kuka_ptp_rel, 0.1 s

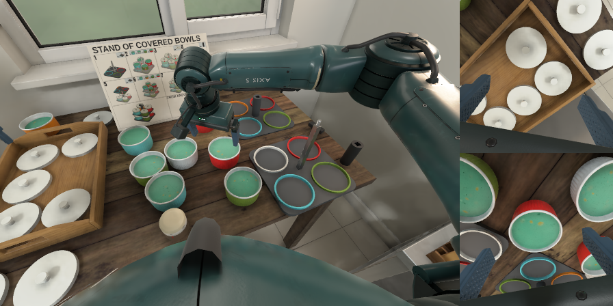R joints 95 12 -95 90 -100 90 -76, 488 -9 145, 24 -12 -96, 43 90 -1, 110. L joints 103 83 -83 107 -82 109 -103, 371 429 247, 0 0 -100, -78 63 0, 110. Torso joints 324. Base. Camera 108 -9 491, 67 -7 -74, -11 -99 0

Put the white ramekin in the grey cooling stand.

R: PTP_REL {A1 -1.02, A2 -3.91, A3 -0.88, A4 -4.64, A5 -1.32, A6 -1.49, A7 -2.07}
